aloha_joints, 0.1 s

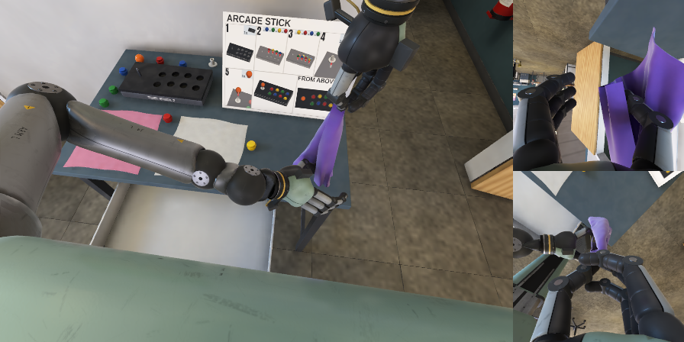R joints 145 21 -125 114 -59 42 -136, 459 -102 1165, 0 1 -100, 70 -71 0, 0, tips 0 -7 143, 23 -14 125, 0 10 146, -23 -14 125. L joints 71 33 -111 126 1 -36 -19, 409 -123 943, 37 -78 -51, 90 43 0, 69, tips 0 44 145, 23 -43 146, 0 -42 147, -23 -43 147. Torso joints 765. Base. Head 8 60. Camera 121 9 1475, 49 7 -87, 14 -99 0
[1.232, 0.579, -1.944, 2.201, 0.015, -0.636, -0.338, 0.55, 0.000, 0.044, 0.145, 0.023, -0.043, 0.146, 0.000, -0.042, 0.147, -0.023, -0.043, 0.147, 2.539, 0.375, -2.181, 1.990, -1.021, 0.726, -2.380, 0.00, 0.000, -0.007, 0.143, 0.023, -0.014, 0.125, 0.000, 0.010, 0.146, -0.023, -0.014, 0.125, 0.765, 0.000, 0.000, 0.000, 0.139, 1.045]

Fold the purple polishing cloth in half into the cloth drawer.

[1.239, 0.597, -1.950, 2.205, 0.004, -0.593, -0.349, 0.55, 0.000, 0.044, 0.145, 0.023, -0.043, 0.146, 0.000, -0.043, 0.147, -0.023, -0.043, 0.147, 2.539, 0.375, -2.181, 1.990, -1.021, 0.727, -2.380, 0.00, 0.000, -0.002, 0.141, 0.023, -0.014, 0.124, 0.000, 0.003, 0.143, -0.023, -0.015, 0.124, 0.765, 0.000, 0.000, 0.000, 0.137, 1.042]
